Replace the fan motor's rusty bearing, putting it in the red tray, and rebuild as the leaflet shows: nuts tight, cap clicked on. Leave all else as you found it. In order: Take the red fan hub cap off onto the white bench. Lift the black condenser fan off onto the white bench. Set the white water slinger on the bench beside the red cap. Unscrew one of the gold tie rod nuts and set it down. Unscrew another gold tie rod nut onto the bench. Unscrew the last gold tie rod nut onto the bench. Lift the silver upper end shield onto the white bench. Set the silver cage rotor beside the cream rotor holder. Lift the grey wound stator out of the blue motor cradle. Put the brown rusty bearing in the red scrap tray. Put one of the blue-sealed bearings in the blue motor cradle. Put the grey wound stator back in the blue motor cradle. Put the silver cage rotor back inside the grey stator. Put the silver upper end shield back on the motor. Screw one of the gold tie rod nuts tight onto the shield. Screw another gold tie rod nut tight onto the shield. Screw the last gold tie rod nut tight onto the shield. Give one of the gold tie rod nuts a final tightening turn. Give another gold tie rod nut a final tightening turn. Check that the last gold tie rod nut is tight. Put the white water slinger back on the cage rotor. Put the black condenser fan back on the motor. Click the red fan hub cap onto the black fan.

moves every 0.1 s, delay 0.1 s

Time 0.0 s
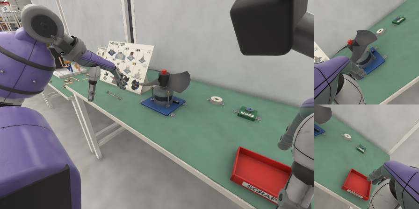C531 R540538268500600500569500572096t515488623i521606624m504606625r487607622e589494214 L461549347500600500431500428096t515512623i521394624m504394625r487393622e403554301 E542532

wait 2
R500501500 L500501500
Re501497500 Le500499498
Re501495501 Le499498496
Re501494501 Le499496495
Re501494501 Le499497495
R500501500e501492501 Le499496494
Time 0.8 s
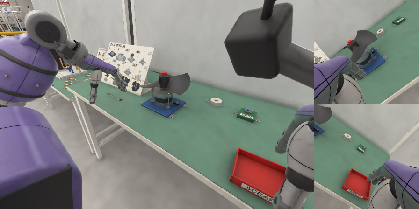C531 R541543268500600500569500572096t515488623i521606624m504606625r487607622e590496215 L462553348500600500431500428096t515512623i521394624m504394625r487393622e403557300 E542532

Re501491501 L500501500e499496493
Re501490501 Le499495492
Re501489501 Le499494491
Re500488502 Le499493491
Re500489502 Le499493491
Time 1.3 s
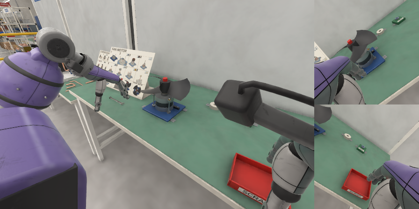C531 R542552270500600500569500572096t515488623i521606624m504606625r487607622e592500217 L464563349500600500431500428096t515512623i521394624m504394625r487393622e404564298 E542532

R500501500e500489501 Le500493491
Re500489501 Le500492490
Re499488501 L500501500e500491489
Re499487501 Le499490489
Re499488500 Le500490489
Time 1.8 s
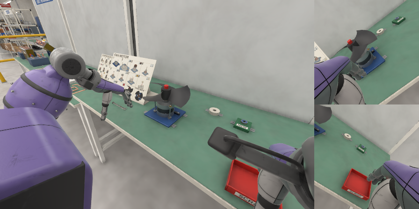C531 R545564272500600500569500572096t515488623i521606624m504606625r487607622e594505220 L466574352500600500431500428096t515512623i521394624m504394625r487393622e406571295 E542532

Re498487500 Le500489489
Re497486499 Le500488489
Re497487498 Le500488489
R500499500e496486497 L500499500e500487489
Re495486496 Le500487489
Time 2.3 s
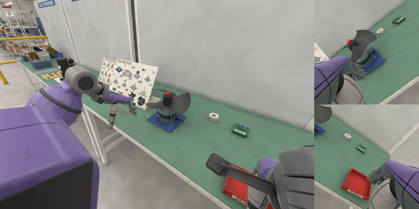C531 R548575276500600500569500572096t515488623i521606624m504606625r487607622e596510223 L469586355500600500431500428096t515512623i521394624m504394625r487393622e409576293 E542532

Re495488496 Le500489491
R500500500e496492497 Le500493494
R500499500e498494497 L500499500e500495496
Re498495497 Le500496497
R500498500
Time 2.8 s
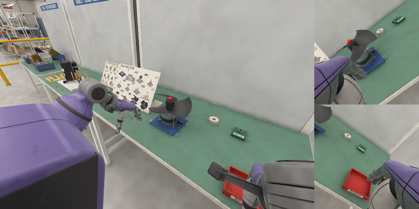C531 R552584280500600500569500572096t515488623i521606624m504606625r487607622e597514226 L473594359500600500431500428096t515512623i521394624m504394625r487393622e413581293 E542532

hold
hold
hold
hold
hold
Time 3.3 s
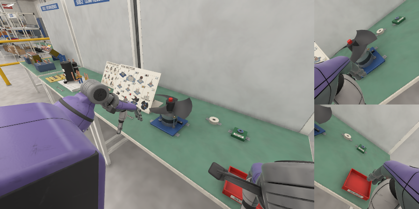C531 R552585280500600500569500572096t515488623i521606624m504606625r487607622e598515226 L473595359500600500431500428096t515512623i521394624m504394625r487393622e413581294 E542532

hold
R499500499500501501500
R498502498499502504500
R495505495497503507500e502501497
R492508493495505511500e504501495
R488509491494508516500e504502494
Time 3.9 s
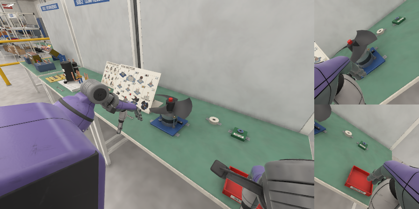C531 R549587278487599495573513568096t515488623i521606624m504606625r487607622e599516225 L473595359500600500431500428096t515512623i521394624m504394625r487393622e413581294 E542532

R485509490493511520500e505503492
R482507489492513523500e507505490
R478505489492515526500e508507488
R473502490491519531500e508508487
R471495493489523534500e509508485
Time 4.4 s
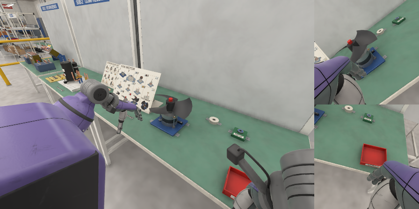C531 R537590273447584493573550546096t515488623i521606624m504606625r487607622e602519220 L473595359500600500431500428096t515512623i521394624m504394625r487393622e413581294 E542532

R471488498488526536500e510510484
R472480505488530539500e510510482
R476472512487534542500e510511480
R484464521487536543500e509511479
R495458530486541546500e509512477
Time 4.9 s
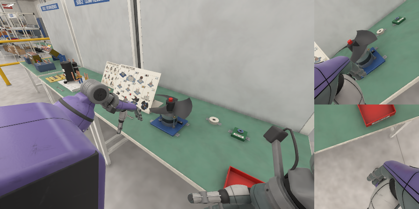C531 R522576278408529525530595498096t515488623i521606624m504606625r487607622e606524211 L473595359500600500431500428096t515512623i521394624m504394625r487393622e413581294 E542532

R509455538485543547500e509513476
R527456544483545548500e508514476
R546458548482548549500e507513474
R565467545482549549500e506513473
R581478540482550549500e505513473
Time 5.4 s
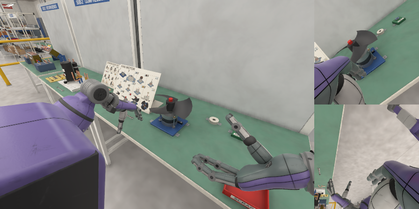C531 R546552305466480592430570490096t515488623i521606624m504606625r487607622e610529198 L473595359500600500431500428096t515512623i521394624m504394625r487393622e413581294 E542532

R595490531482551548500
R605503519482552549500
R606515506483551549500
R598520494484548549500e501510477
R586522484486544548500e500508480
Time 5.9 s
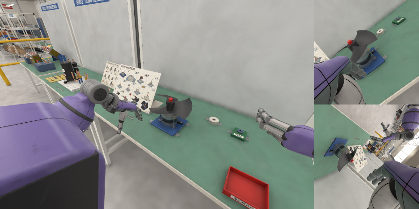C531 R597556309550514585414505550096t515488623i521606624m504606625r487607622e610534185 L473595359500600500431500428096t515512623i521394624m504394625r487393622e413581294 E542532

R574526476488541546500e499507482
R563527470490540544500e499505484
R553532465490538543500e499505485
R541532462490535540500e498504486
R531529461491532537500e498503486
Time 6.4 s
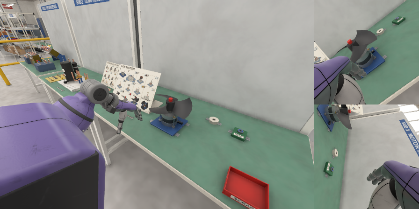C531 R628574290557574535479472594096t515488623i521606624m504606625r487607622e610537177 L473595359500600500431500428096t515512623i521394624m504394625r487393622e413581294 E542532

R521527462492529533500
R514527464492527531500
R508518469493523526500
R503515473494520523500
R501512477495517519500
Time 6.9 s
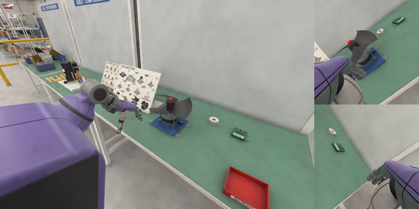C531 R633587270516599505539489592096t515488623i521606624m504606625r487607622e609538171 L473595359500600500431500428096t515512623i521394624m504394625r487393622e413581294 E542532

R499510481496513516500
R498507485496510512500
R499504490497507508500
R499502495
R500500498500501502500
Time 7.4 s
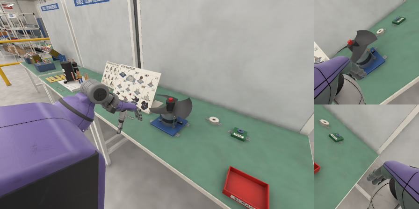C531 R631590264501600500552500586096t515488623i521606624m504606625r487607622e608538169 L473595359500600500431500428096t515512623i521394624m504394625r487393622e413581294 E542532

hold
R500500500500500500500
hold
hold
L502499500
